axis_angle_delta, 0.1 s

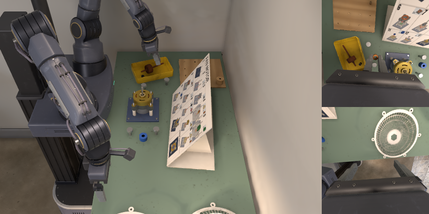R 231 -541 256, 0 0 -100, 0 -100 0, 110. L 384 123 184, 26 0 -96, -1 -100 0, 15. Base. Camera 402 -1026 1086, 0 69 -73, 100 0 0

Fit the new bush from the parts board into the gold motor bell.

right position: 0.0 0.0 0.0
left position: -3.3 -5.6 1.2; rotation: -0.30 0.90 -0.33 0.3; gripper: 0.0
base: 0.0 0.0 0.0
